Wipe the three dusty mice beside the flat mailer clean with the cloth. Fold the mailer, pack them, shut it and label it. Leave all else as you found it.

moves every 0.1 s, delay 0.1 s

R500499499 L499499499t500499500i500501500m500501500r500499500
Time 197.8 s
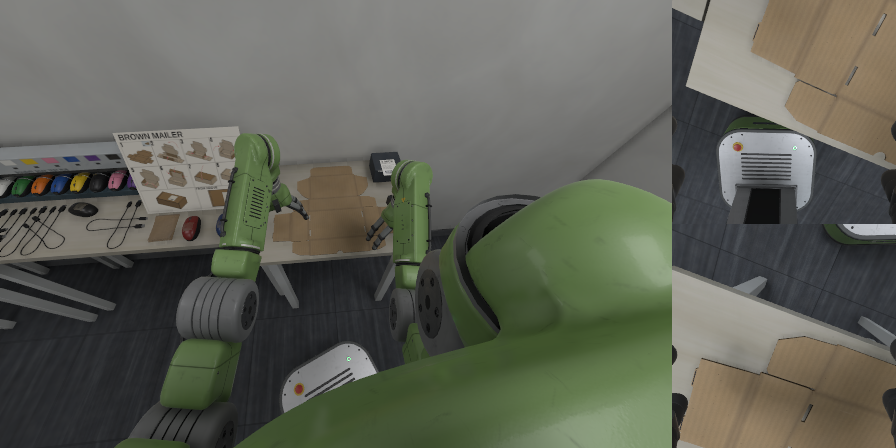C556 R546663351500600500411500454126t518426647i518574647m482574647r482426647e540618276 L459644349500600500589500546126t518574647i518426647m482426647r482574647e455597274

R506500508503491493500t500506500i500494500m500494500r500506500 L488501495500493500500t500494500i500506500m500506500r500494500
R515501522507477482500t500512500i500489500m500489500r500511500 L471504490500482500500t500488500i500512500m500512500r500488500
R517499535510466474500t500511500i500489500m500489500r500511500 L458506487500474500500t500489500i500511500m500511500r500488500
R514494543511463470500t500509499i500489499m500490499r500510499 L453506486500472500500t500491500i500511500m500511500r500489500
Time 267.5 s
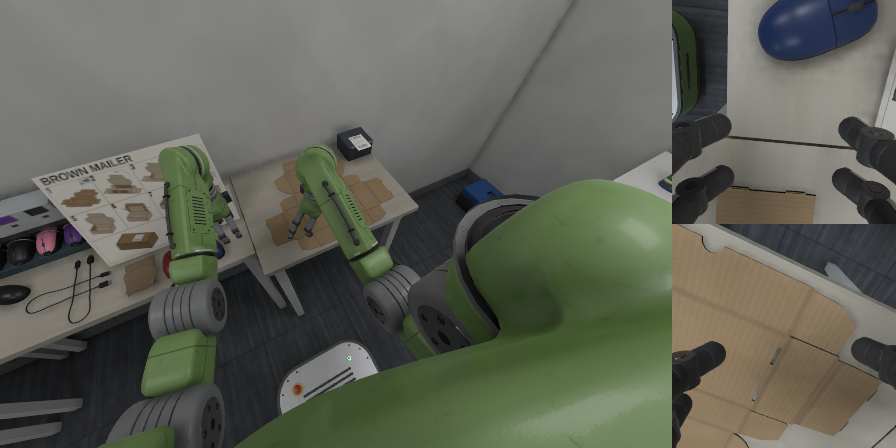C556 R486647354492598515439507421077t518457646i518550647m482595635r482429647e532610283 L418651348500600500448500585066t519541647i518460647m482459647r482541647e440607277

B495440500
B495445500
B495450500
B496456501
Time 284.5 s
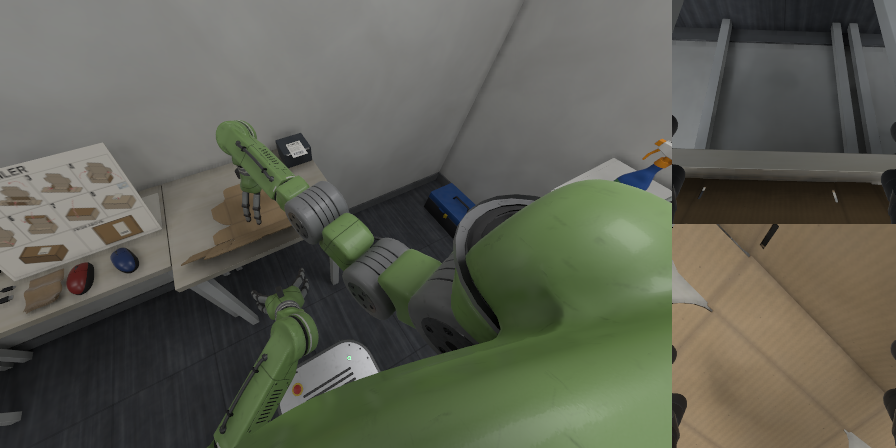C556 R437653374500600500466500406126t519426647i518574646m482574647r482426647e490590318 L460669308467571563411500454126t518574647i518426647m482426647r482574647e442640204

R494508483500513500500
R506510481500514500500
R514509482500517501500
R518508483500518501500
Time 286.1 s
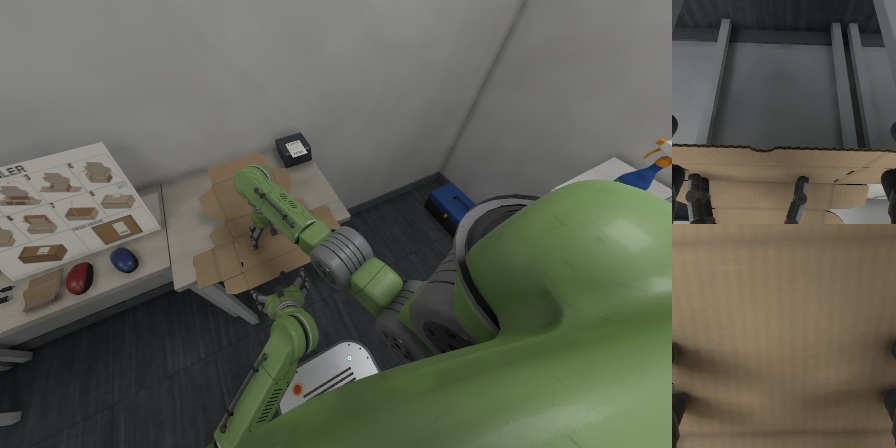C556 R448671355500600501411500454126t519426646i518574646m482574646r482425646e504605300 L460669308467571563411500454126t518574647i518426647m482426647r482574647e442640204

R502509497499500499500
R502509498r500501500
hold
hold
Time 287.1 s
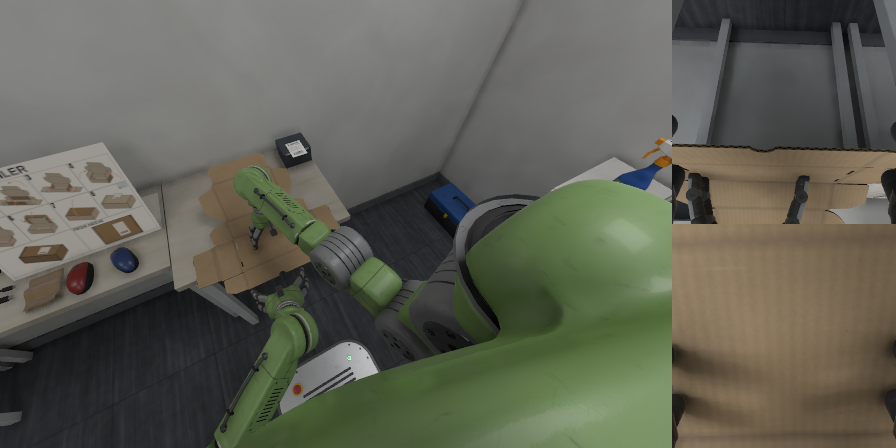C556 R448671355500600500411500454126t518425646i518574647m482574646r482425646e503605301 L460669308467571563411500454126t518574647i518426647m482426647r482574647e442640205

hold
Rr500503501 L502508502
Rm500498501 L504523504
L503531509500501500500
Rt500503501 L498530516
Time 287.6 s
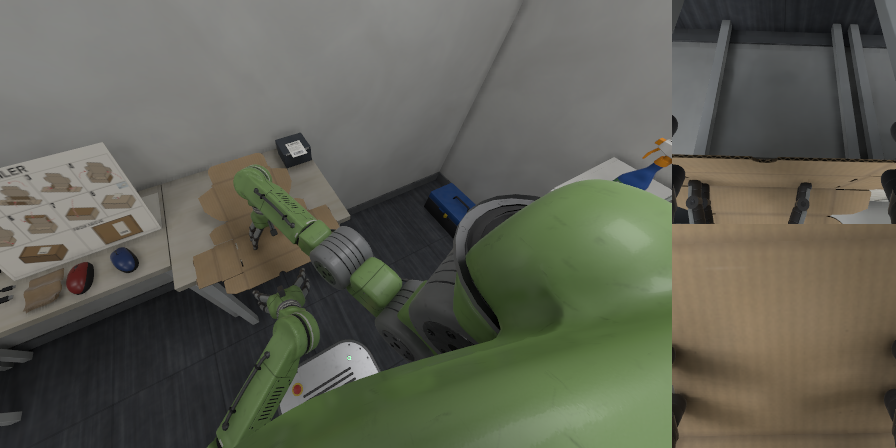C556 R448671355500600501411500454126t518425647i518574647m482575647r482426646e503605301 L461675310467571563411500454126t518574647i518426647m482426647r482574647e442641206

L493519520
L491505521
L492492516501500500500
Ri500498500 L495484509
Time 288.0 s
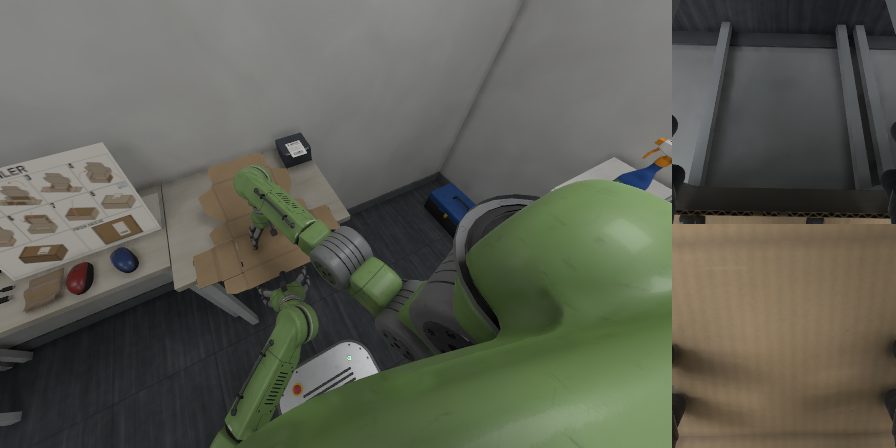C556 R448671355500600501411500454126t518426646i518575647m482575647r482426646e503605301 L458681317468571563411500454126t518574647i518426647m482426647r482574647e446643209

L498479505503500501500
Rm500497501 L498477505503500502500
Ri500498501 L498477506504500502500r500499500
L497477507504500502500
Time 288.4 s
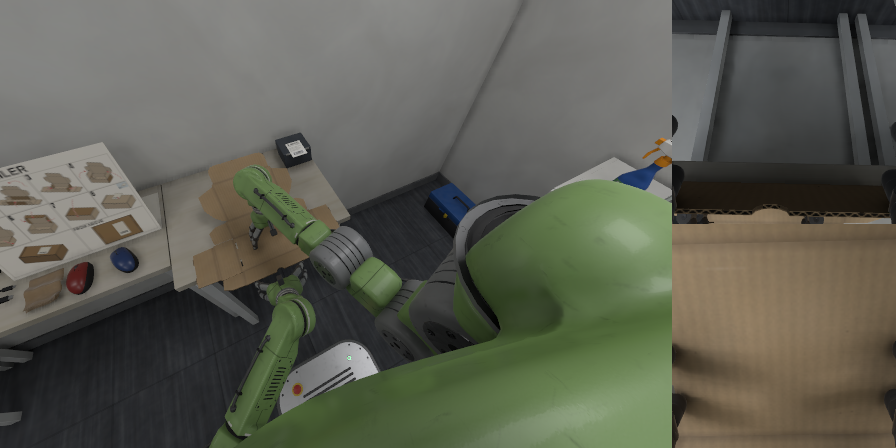C556 R448671355500600501411500454126t518426646i518574646m482575646r482426646e503605301 L457674319467568565411500455126t518574647i518426647m482426647r482574647e446642209

L495479510504500502500
L494482513504499502500
Rr500503502 L493486516
Ri500497502 L492489518503500501500r500501499
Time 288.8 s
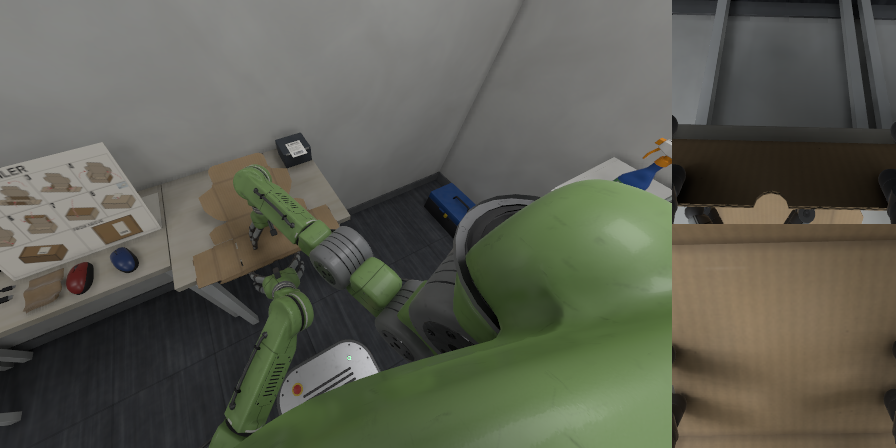C556 R448671355500600501411500454126t518426646i518574646m482574646r482426646e503605301 L455667323465564568411500454126t518574647i518426647m482427647r482573647e448642212

Rm500497501 L490491519502500500500
Rt500503501 L490496519499500499500r500501500
L490500520497500499500m500500499
Rt500503501 L490504520496500498500
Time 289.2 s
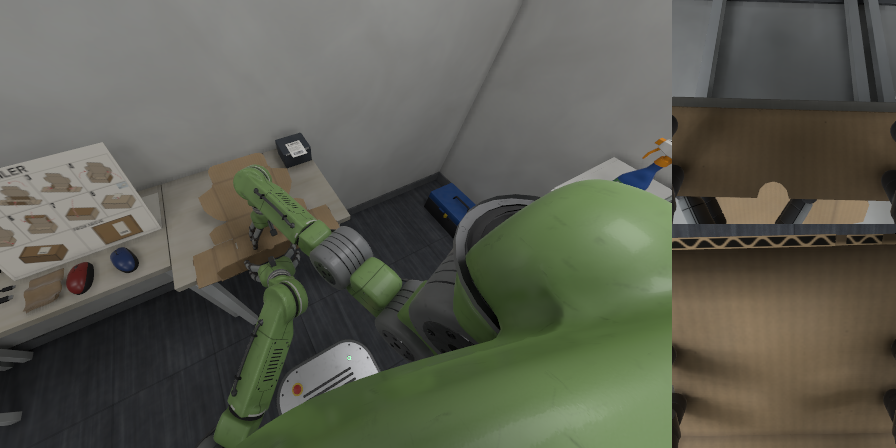C556 R448671355500600501411500454126t518426646i518574647m482574646r482426647e503605301 L451664331465564569411500455126t518574647i518426647m482426647r482575646e451643218

Ri500497501r500504501 L492505516m500501500
Lr500498501
L499502502499500500500
Ri500497501 Lr500497501
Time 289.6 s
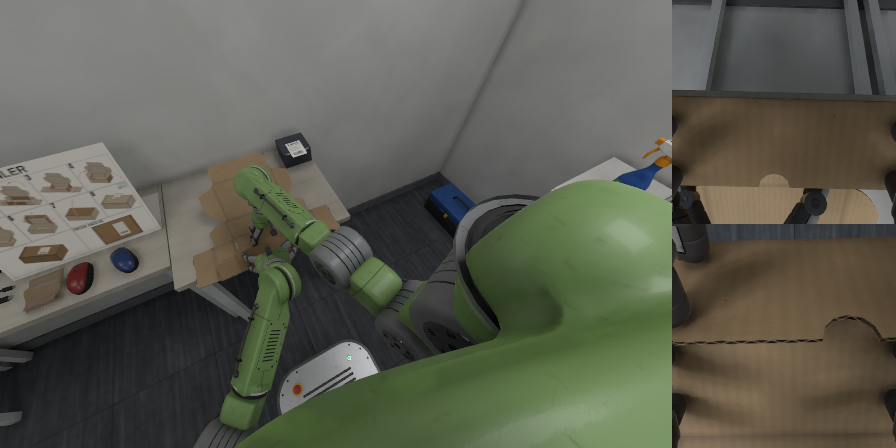C556 R448671355500600501411500454126t518426646i518574647m482574646r482426647e503605301 L449665336466566567411500454126t518574647i518426647m482425646r482576646e452643222

L500499493499500499500
L500494481498500499500m500502501r500497501
L500490470496500498500
Ri500496501m500496502 L499488466494500497500m500501501
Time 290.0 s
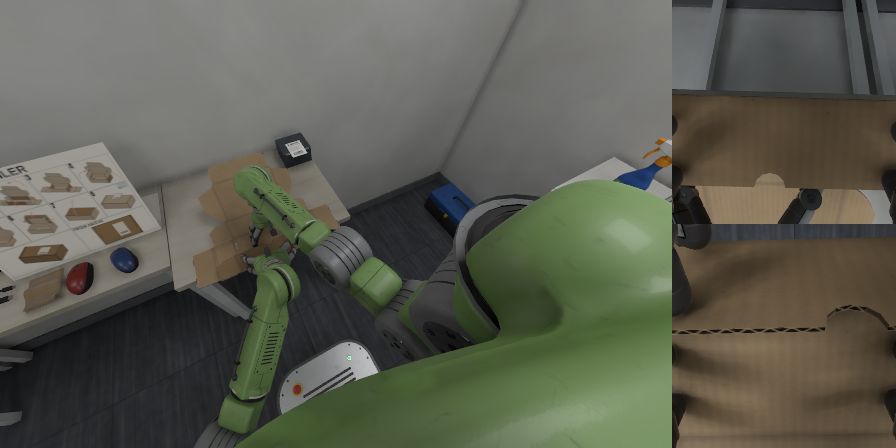C556 R448671355500600501411500454126t518426646i518575646m482574646r482426647e503605301 L449663331466567566411500454126t518574647i518426647m482426646r482573647e451642218

Rr500504501 L495488465490500495500r500499501
L489488466484500492500
Rt500504502 L486489467479500490500
L485490469476500489500r500501500
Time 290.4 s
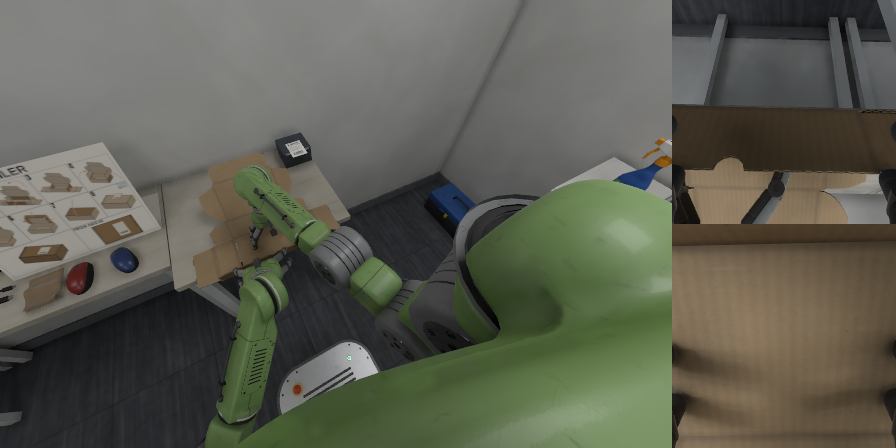C556 R448671355500600501411500454126t518426646i518574646m482574647r482426646e503605301 L446658317473580554411500454126t518574647i518426647m482426647r482573647e451639216

L484492471476500488500r500501499
L484492472476500488500r500501499
L488493478481500490500
Rt501504501i500496502 L495496488489499495500
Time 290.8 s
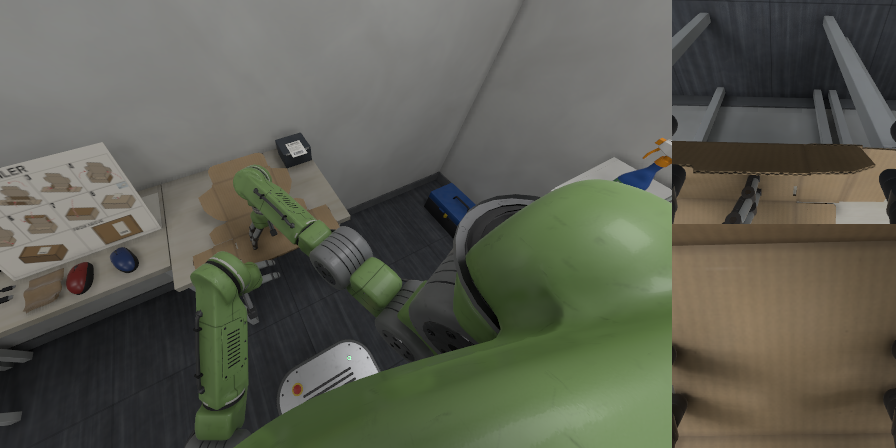C556 R448671355500600501411500454126t518426647i518574646m482574647r482426646e503605301 L439654305487596526411500455126t518574647i518426647m482426647r482573647e451632223

hold
Rm500496501
Rr500503502
hold
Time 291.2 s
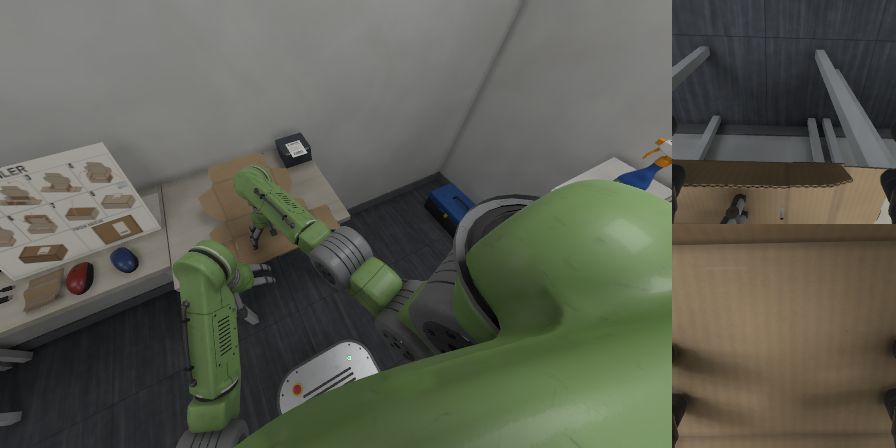C556 R448671355500600501411500454126t519426646i518574646m482574646r482426646e503605301 L439654303489597520411500454126t518574647i518426647m482426647r482574647e451631224

Rt500504502
L501501499
hold
hold
hold
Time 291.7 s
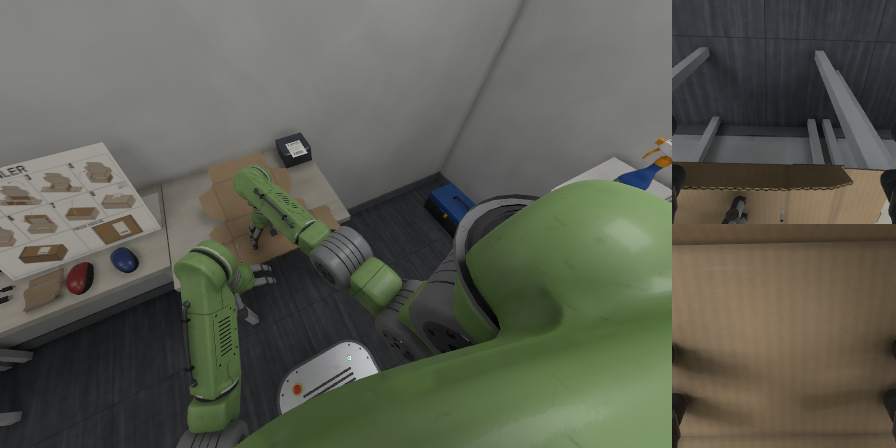C556 R448671355500600501411500454126t519426647i518574647m482574646r482426647e503605301 L439654303489597520411500454126t518574647i518426647m482426647r482574647e451631224

L480504493494500498500
L460508487487500497500
Rt500504501r500503501 L450510483484499497500
Rm500497502 L451511484485499497500
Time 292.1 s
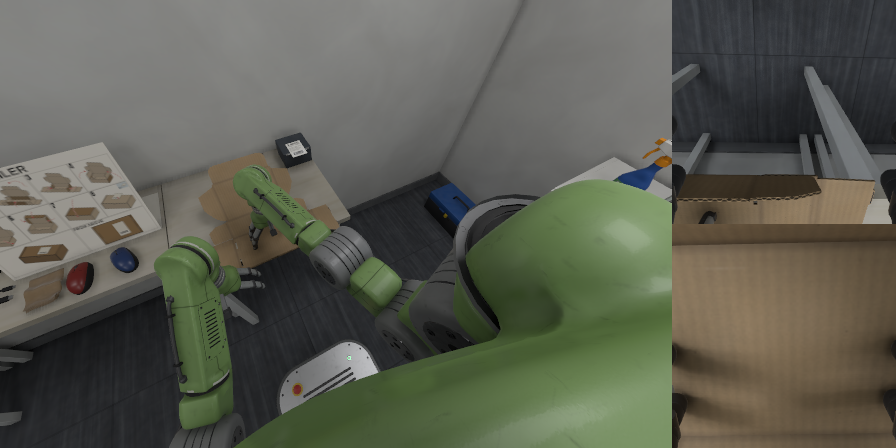C556 R448671355500600501411500454126t519426647i518574647m482574646r482426647e503605301 L426657298493600506411496454126t518574647i518426647m482426647r482574647e450626227

L453514485487500499500
L458517490490501501500
Re501505499 L469520504496503504500e493492510
L479520519502507505500
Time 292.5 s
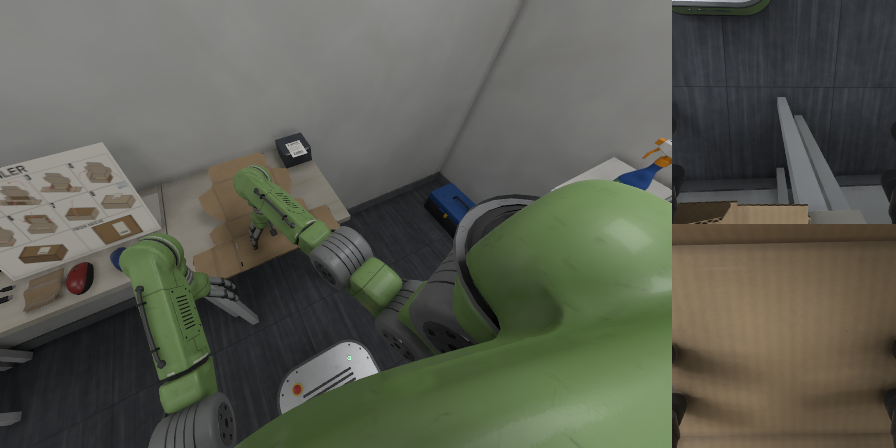C556 R448671355500600501411500454126t519426646i518574647m482574647r482426647e504606301 L409665294494599492411491456126t518574647i518426647m482426647r482574647e446622232

L485513532504511503500
Rr500503501 L486506537503513500500
L486500541502512498500m500499500
L489500542502509496500
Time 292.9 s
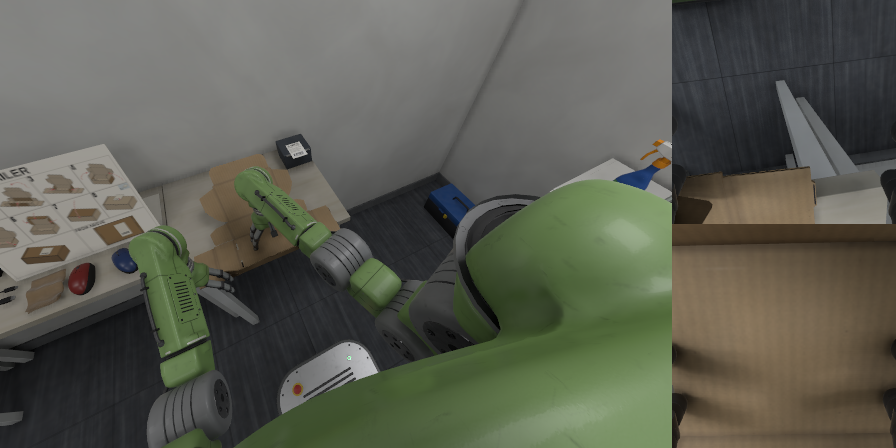C556 R448672355500600501411500454126t519426646i518574647m482574647r482426647e504607301 L403669309493600497405492471126t518574647i518426647m482426647r482574647e441622243

Rm500496501 L498497541503503496500
Ri500497502 L508494537503496495500m500500499
Rr500503501 L520495525502489496500
Rm500497501 L529499511502486498500
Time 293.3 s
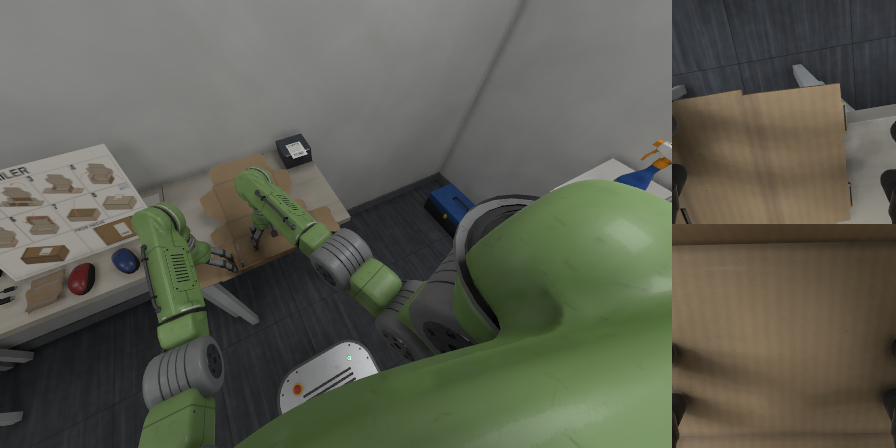C556 R448672355500600501411500454126t519426646i518574647m482574647r482426647e504607301 L405668323499600499405499468126t518574647i518426647m482428647r482574647e437620254

L533503501501487499500m500497499
L529505497501490499500i500495498m500499500
Rt499504502 L518505497
L503501499500498500500i500495498
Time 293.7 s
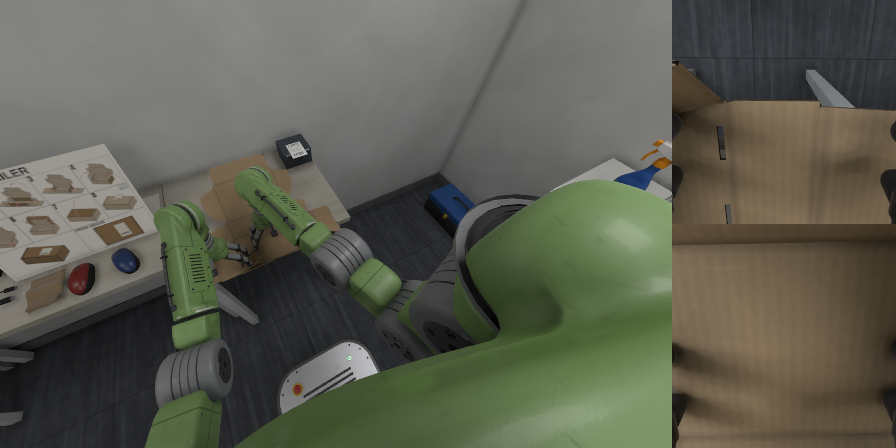C556 R448672355500600500411500454126t518426647i518574647m482574647r482426647e503607301 L416669323500600500411500455126t518574647i518427647m482425646r482574647e441623252

Ri500497501m500497501 L479494501
L457488502500499500500
L446489505499493501500i500500501
L445494510497486503500i500501501
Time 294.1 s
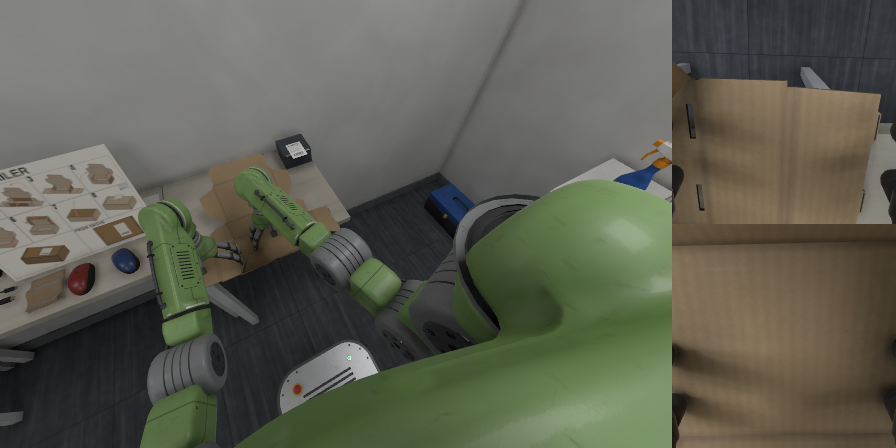C556 R448672355500600501411500454126t518426647i518574647m482574647r482426647e503607301 L402666324500600500413500451126t518574647i518424646m482426646r482574647e435620256

Rt500504501i500496500 L446499515496479506500i500502501
L448503520495474507500
L457505529496473506500
Ri500497501 L468505537497473504500
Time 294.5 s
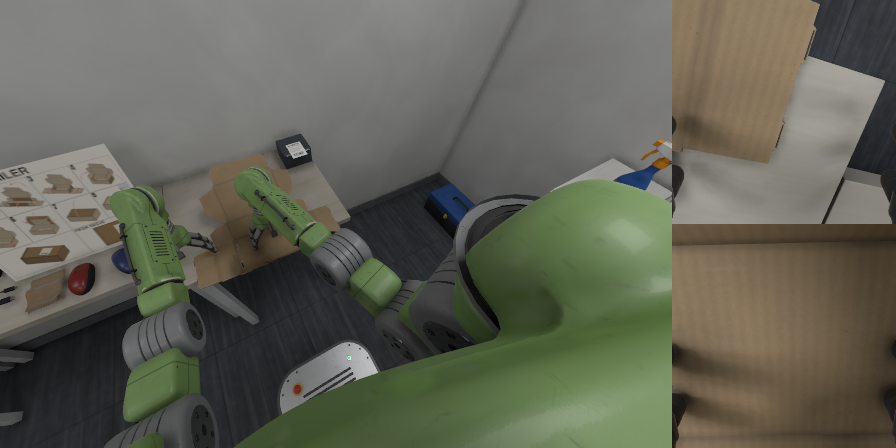C556 R448672355500600501411500454126t518426646i518574646m482574646r482426646e504607301 L382667332495599492434490426126t518574647i518426647m482426646r482574647e423612271

L490504538499476503500
Ri500497502 L512503532501479502500
L528503512502483501500
Rt500505502 L535502491502486500500
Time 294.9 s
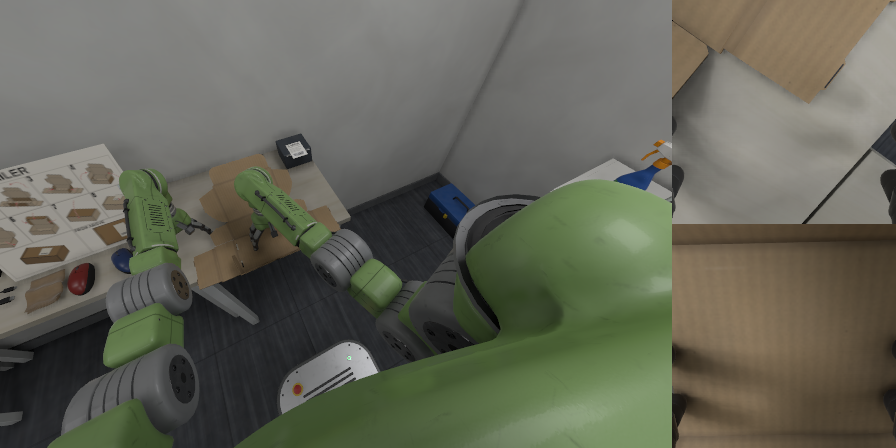C556 R448672354500600501411500454126t518426646i518574646m482574646r482426646e504607300 L383668343496599489460488409126t518574647i518426647m482426646r482574647e421606281

L535502474503490499500
L534501469505495498500
L534500471505506498500i500501500
L532497480505517498500
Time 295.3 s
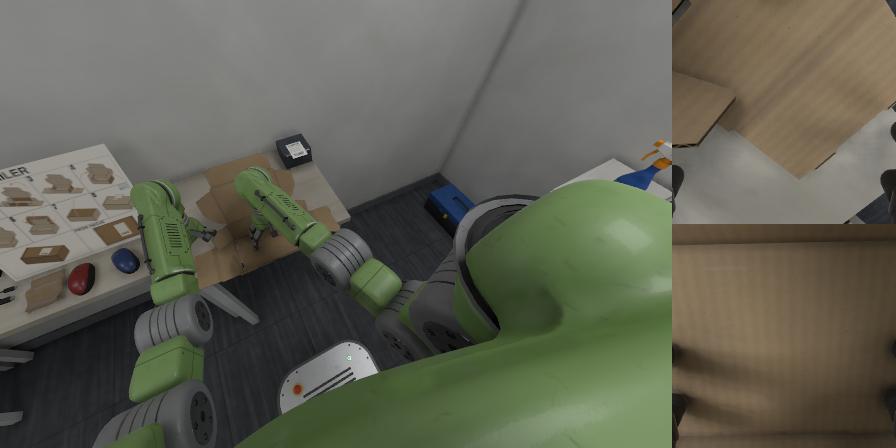C556 R448672355500600501411500454126t518426646i518574646m482574646r482426646e504607301 L397668333498600495466495406126t518574647i518425646m482426646r482574647e430619267

L524496494504525498500i500501500
L515497506502529498500
Ri500496502 L509499515500531498500
L507502520500530499500
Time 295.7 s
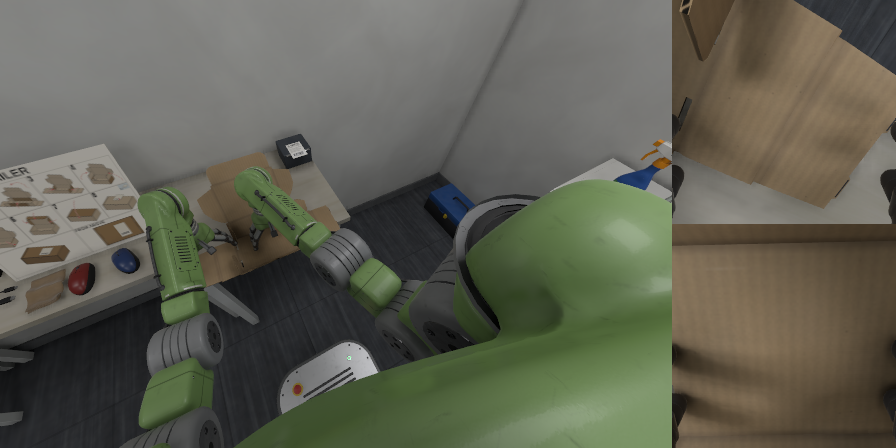C556 R448672355500600501411500454126t518426647i518574646m482574646r482426646e504607301 L403667334499600500433500426126t518574647i518427647m482427647r482574647e433620264

L507504525500529499500
L508506527500527500500
L506504519500517500500m500495498
R504508498 L504501507m500496499
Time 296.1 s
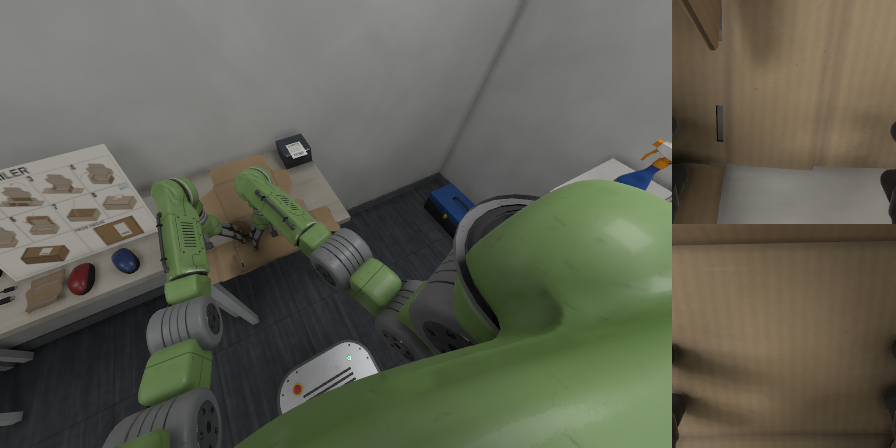C556 R448672355500600501411500454126t518426647i518574647m482574646r482426646e504607301 L406669343500600499411500454126t518574647i518427647m482427647r482574647e433616272

R511499500 L510498494501501500500m500497499
R522489504500500499500 L519496486
R537486511501501498500t501502501 L528498486
R548489518502500498500t500498499i500501500m500501500r500499500 L532501492
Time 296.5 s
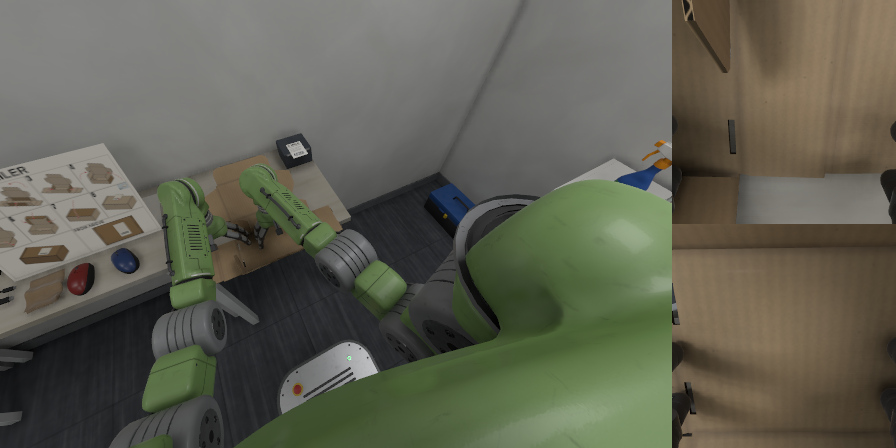C556 R457669357501600501411502455125t518430648i518571648m482572647r482429647e509606299 L413668339500600501411501455126t518574647i518427647m482424646r482574647e437619266

R554495521501500497500t500496499i500503499r500498500 L527507497m500501500
R554496522501500496500m500502499r500498499 L517511500
R553497522502500496500t500498499 L507514501m500502501
R552496521502500496500i500501499 L502513501
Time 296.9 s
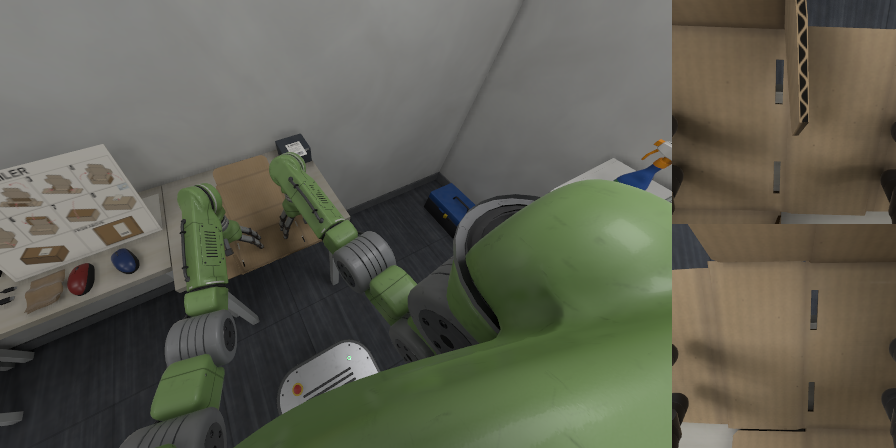C556 R478667366505600503411506454126t519426647i518574647m482573647r482427647e517608299 L420672339500600500411500455126t518574646i518426647m482425646r482574646e440621265

R553496519502500496500 L500510499
R553497517502500496500
R549500501e519511488 L500510498t500499501
R544501481501500497500 Li500499500
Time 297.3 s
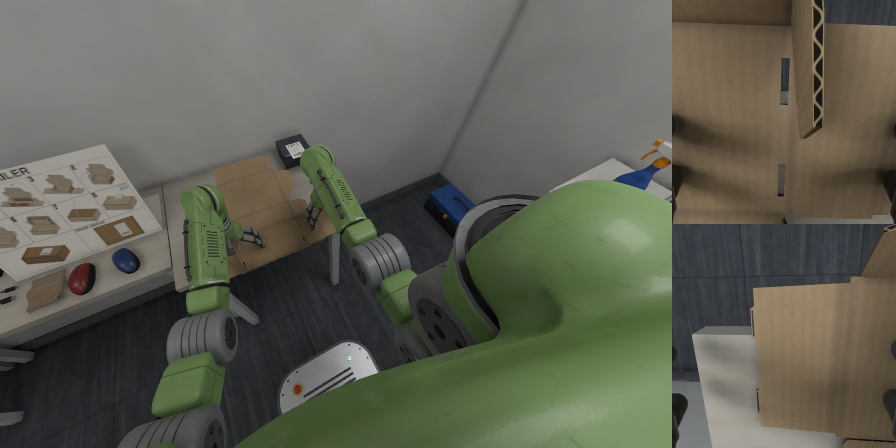C556 R499666372509599505411510455126t519426647i518574647m482574646r482426647e524610299 L420672340500600501411500455126t519575646i518427646m482426647r482575646e439621266

R537503462 Lt500498501r500498501
R531503455e521518455 Le501498497
R518502467 Lt500497501
R507501486 Lr500497501
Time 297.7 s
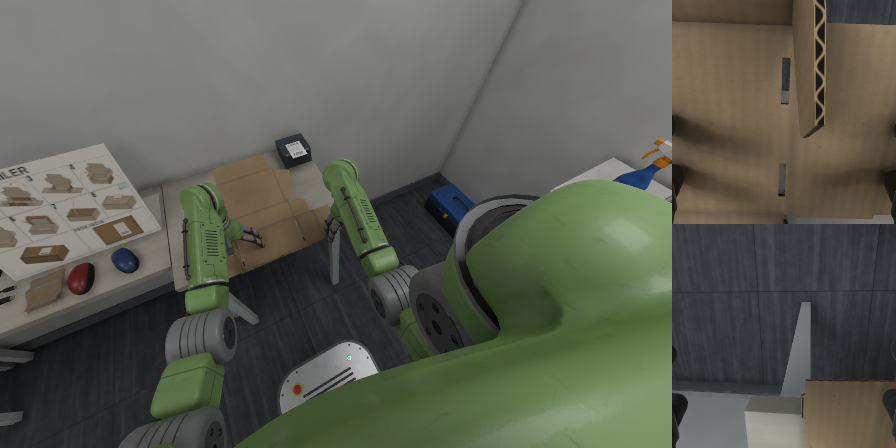C556 R512666358511599506412512455126t519426647i518574646m482574646r482426647e532616283 L420672341500600501411500455126t518575646i518426647m482426647r482575646e439620267

Lt500497501
hold
Lt500496502r500497502
hold
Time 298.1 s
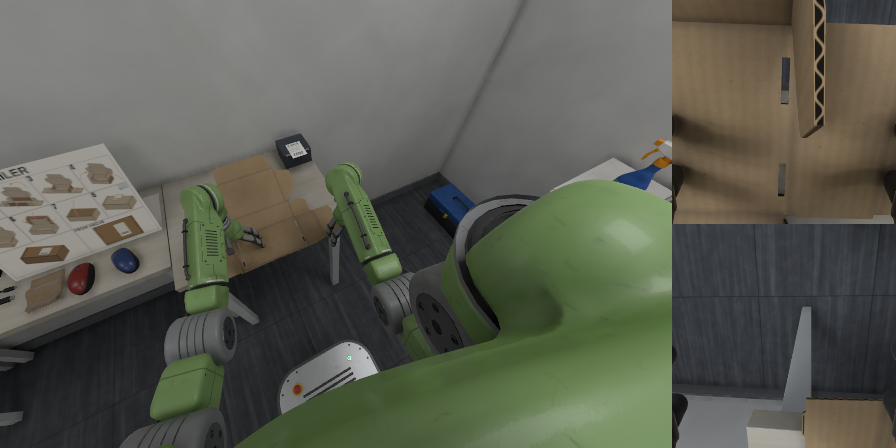C556 R513666357511599506412513455126t519426647i518574646m482574646r482426647e533616283 L420672340500600501411500455126t519575646i518426646m482426647r482575646e439620266

R499501500 Lr500496502
R499502501 Lm500501500
Lt499496501
hold
R499500500 Lt499495502m500501500
hold
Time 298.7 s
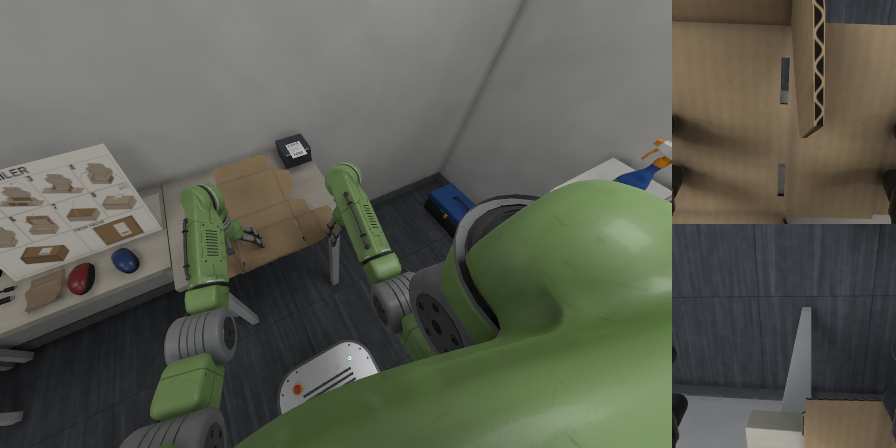C556 R512667357511599506412513455126t519426647i518574646m482574646r482426647e532616283 L420672340500600501411500455126t518575646i518426646m482426646r482575647e439620266

R502501492 Lr500496501
R507503474500501500500e509505475
R502504468500500500500e510508472
R485503481500497501500e502506488 L500510497i500500501
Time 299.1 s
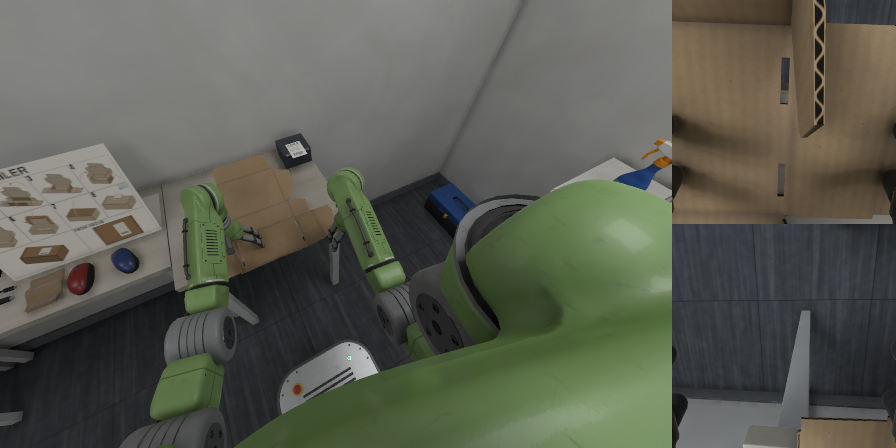C556 R514667349511599506411513455126t519426647i518574646m482574646r482426647e535617275 L420671340500600500411500454126t518575647i518425646m482426646r482574646e439620267

R472501504499493501500e492502511 Lt500495502e500505497
R471501524498489501500e486497527 Lm500502501
R474501534498487502500 Lt500495501i500501500
R474501536498487504500
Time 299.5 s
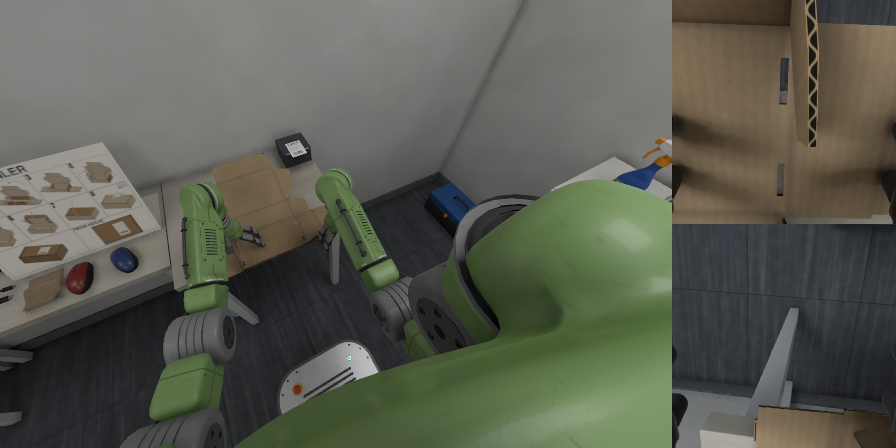C556 R503667356508599505418510443126t519426647i518574646m482574646r482426647e531617284 L420671340500600500411500455126t518574647i518425647m482425646r482574646e439619267

R472499532497492505500m500501500 Lr500496502
R467496526497499505500 Lm500502502
R466495513498507504500 Lt500494502
R469497494498513503500 Li500502501
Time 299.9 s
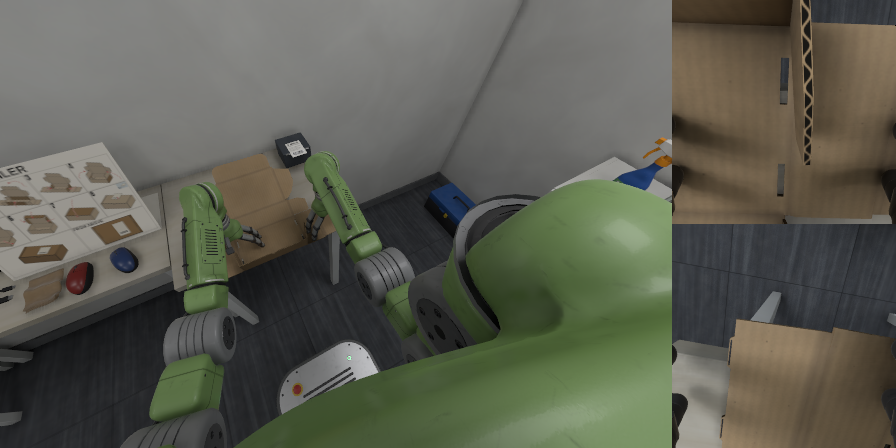C556 R490666366502600501420502440126t519426647i518574646m482573647r482426647e523613297 L420671340500600501411500454126t519574646i518425646m482425647r482574647e439619266

R475501479499514502500 Lm500503501
R480504474500512502500
R487506478500508501500i500505498 Lt499494503
R494504488500504500500i500505498
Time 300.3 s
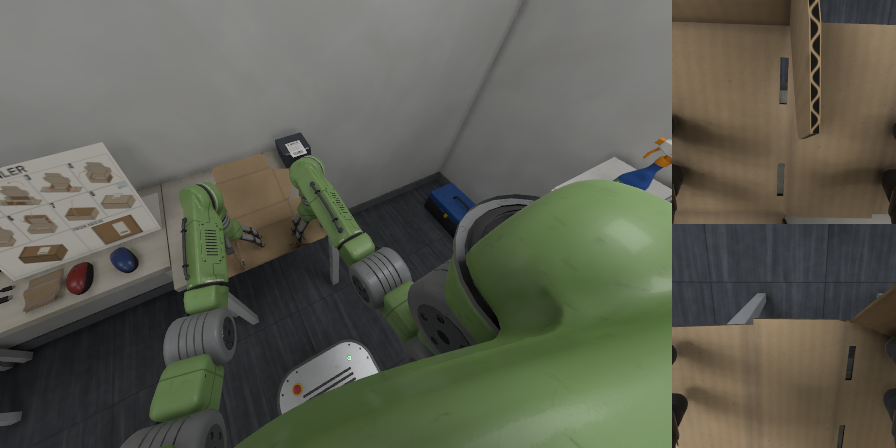C556 R482667357500600500411500454126t519426647i518572647m482574647r482426647e523613292 L420671340500600501411500455126t519574646i518425646m482425647r482574647e439619266

R504498505
R517492525 Li500502501m500503501
R525488542500503499500
R526491550500510497500i500500501 Li500503501
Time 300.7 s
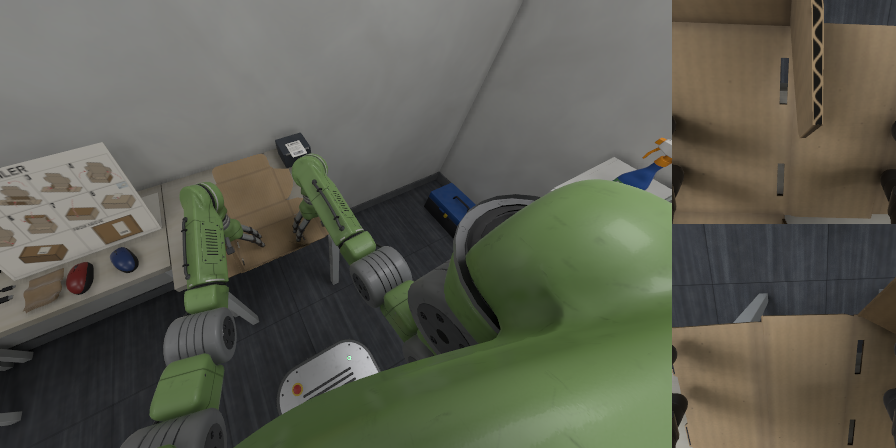C556 R487665365501600500410501457126t519426647i518576646m482574647r482426647e522611298 L420671340499600501411500454126t518574647i518425647m482425647r482574647e439619267

R522496553501517495500i500499501
R518501555503523493500i500498501 Lt500494502r500496501
R510504554503526493500 Lm500503501
R497505551502527494500
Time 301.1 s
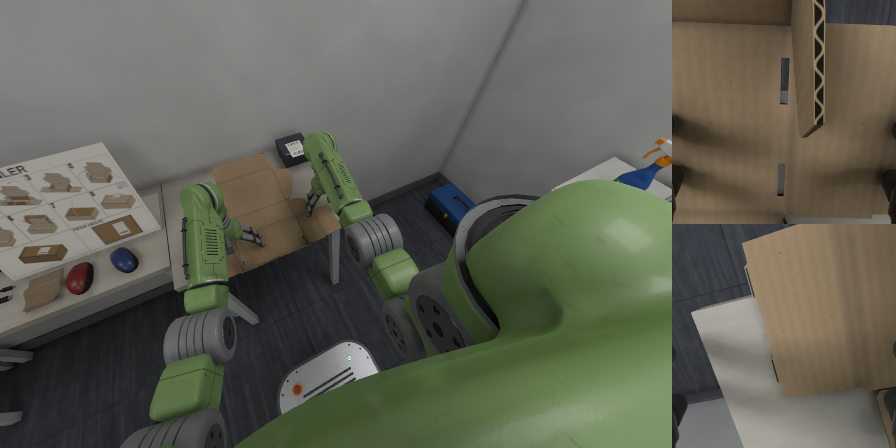C556 R495665387509600500402509485126t519426646i518574647m482574647r482426647e518604316 L420671340500600501411500454126t518574647i518426646m482426647r482574647e439619266

R485505543502525496500 Lm500504501
R473504525502522498500
R468503503502520499500 Li500503501
R477502480502517501500e492516487 Lt499493502e500503498
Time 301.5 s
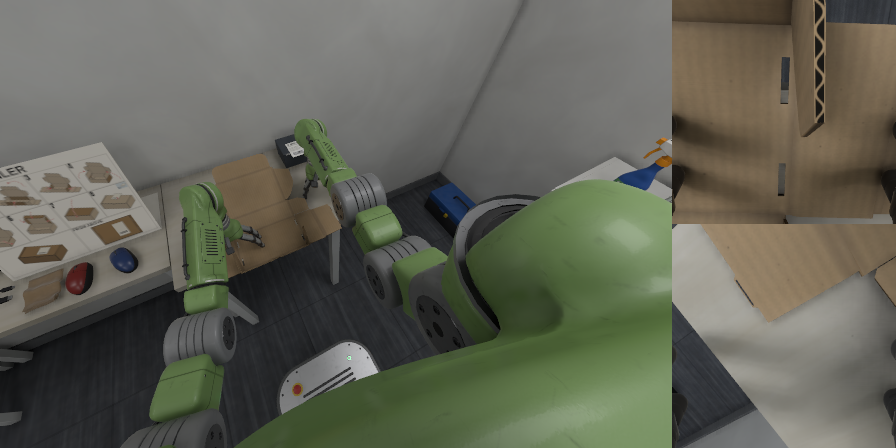C556 R486667398512599497402513517126t519426646i518574647m482574647r482426647e510594330 L420671340500600500411500455126t519575647i518426646m482426646r482574646e440619266

R490502464502513502500e506532468
R503503456501508504500
R505501454501502505500
R502501456501491505500
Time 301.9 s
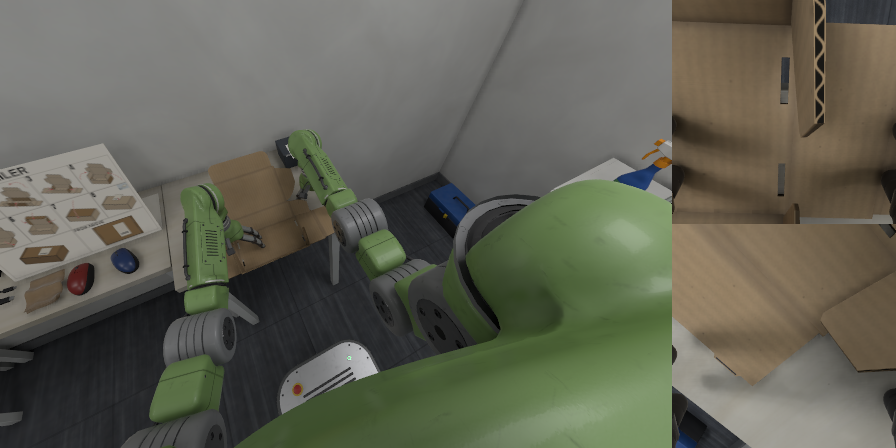C556 R485668382507600498405507530126t519426646i518575646m482574647r482426647e515606314 L420672340500600501411500455126t518574646i518426646m482426646r482574646e439619266

R495497465501481505500
R490497481500473504500i500498500
R485498495499470503500 Lm500504502
R482500504499469501500i500502499 Lt500492503
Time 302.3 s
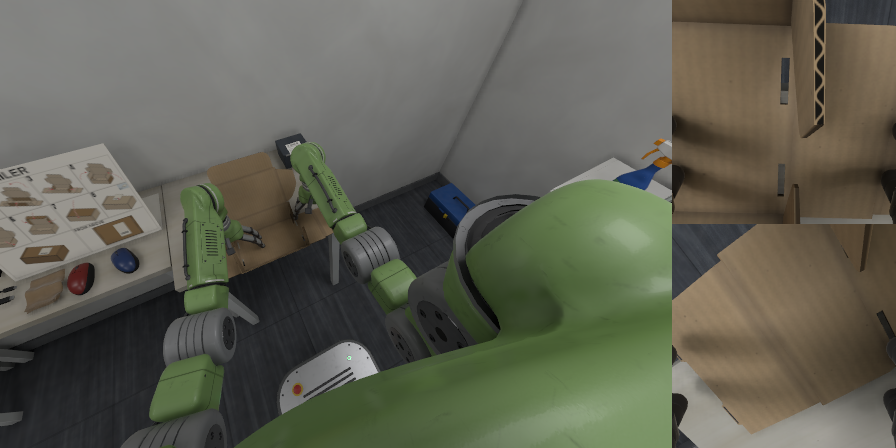C556 R481667374501600501400501498126t519426646i518571647m482574647r482426647e517611306 L420672340500600501411500455126t518574646i518426646m482426646r482574646e439619266

R478502508499470500500 Li500504502
R473505509499471500500 Lr500497502
R474506509500475500500m500508497
R485504505501485500500m500506497
